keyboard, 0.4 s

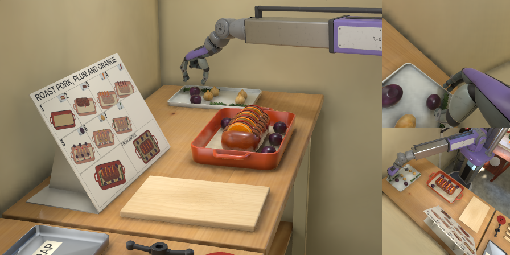R -1 581 2158, -3 98 18, -90 -10 42, 49, tips 15 15 122, 24 80 123, 6 79 123, -8 32 78, -18 33 70. Base. Camera 648, -1 33 94, 100 2 0

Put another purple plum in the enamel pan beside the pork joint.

> f11
